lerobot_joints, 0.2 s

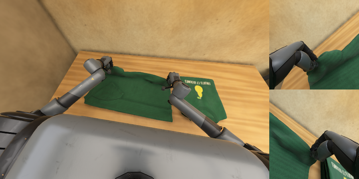R joints 2 47 -43 114 -18 -50 71, 538 -187 91, 33 1 -94, 94 0 33, 0, tips 16 34 124, 24 49 124, 6 50 126, -13 47 121. L joints 1 47 -24 113 10 -46 41, 577 274 125, 27 -1 -96, -96 9 -27, 0, tips 15 -34 124, 24 -50 125, 6 -50 126, -13 -48 121. Torso joints 735. Base. Head 9 62. Camera 114 10 671, 46 7 -88, 16 -99 0
{"right_j1.pos": 2.4, "right_j2.pos": 46.6, "right_j3.pos": -42.6, "right_j4.pos": 113.7, "right_j5.pos": -17.8, "right_j6.pos": -49.7, "right_j7.pos": 71.0, "right_grip.pos": 0, "right_thumb_x.pos": 16.2, "right_thumb_y.pos": 33.6, "right_thumb_z.pos": 123.7, "right_index_x.pos": 23.6, "right_index_y.pos": 48.5, "right_index_z.pos": 124.3, "right_middle_x.pos": 5.6, "right_middle_y.pos": 49.5, "right_middle_z.pos": 125.6, "right_ring_x.pos": -12.6, "right_ring_y.pos": 47.5, "right_ring_z.pos": 120.8, "left_j1.pos": 0.7, "left_j2.pos": 46.9, "left_j3.pos": -23.8, "left_j4.pos": 113.0, "left_j5.pos": 10.5, "left_j6.pos": -45.7, "left_j7.pos": 40.7, "left_grip.pos": 0, "left_thumb_x.pos": 15.2, "left_thumb_y.pos": -34.3, "left_thumb_z.pos": 123.7, "left_index_x.pos": 23.7, "left_index_y.pos": -50.2, "left_index_z.pos": 124.8, "left_middle_x.pos": 5.6, "left_middle_y.pos": -50.2, "left_middle_z.pos": 125.8, "left_ring_x.pos": -12.6, "left_ring_y.pos": -47.9, "left_ring_z.pos": 121.1, "t1.pos": 735.2, "forward.pos": 0.0, "left.pos": 0.0, "turn_left.pos": 0.0, "pan.pos": 8.9, "tilt.pos": 62.0}

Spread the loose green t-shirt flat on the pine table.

{"right_j1.pos": -1.9, "right_j2.pos": 46.4, "right_j3.pos": -41.6, "right_j4.pos": 115.5, "right_j5.pos": -24.0, "right_j6.pos": -48.1, "right_j7.pos": 73.4, "right_grip.pos": 0, "right_thumb_x.pos": 23.0, "right_thumb_y.pos": 74.8, "right_thumb_z.pos": 101.8, "right_index_x.pos": 21.5, "right_index_y.pos": 25.0, "right_index_z.pos": 111.4, "right_middle_x.pos": 5.6, "right_middle_y.pos": 35.1, "right_middle_z.pos": 116.8, "right_ring_x.pos": -12.4, "right_ring_y.pos": 47.4, "right_ring_z.pos": 120.8, "left_j1.pos": -5.3, "left_j2.pos": 44.3, "left_j3.pos": -21.6, "left_j4.pos": 116.9, "left_j5.pos": 2.8, "left_j6.pos": -45.7, "left_j7.pos": 44.0, "left_grip.pos": 0, "left_thumb_x.pos": 23.1, "left_thumb_y.pos": -75.9, "left_thumb_z.pos": 101.7, "left_index_x.pos": 21.7, "left_index_y.pos": -26.0, "left_index_z.pos": 111.7, "left_middle_x.pos": 5.6, "left_middle_y.pos": -35.1, "left_middle_z.pos": 117.1, "left_ring_x.pos": -13.1, "left_ring_y.pos": -48.3, "left_ring_z.pos": 121.0, "t1.pos": 735.2, "forward.pos": 0.1, "left.pos": 0.0, "turn_left.pos": 0.0, "pan.pos": 8.9, "tilt.pos": 62.0}
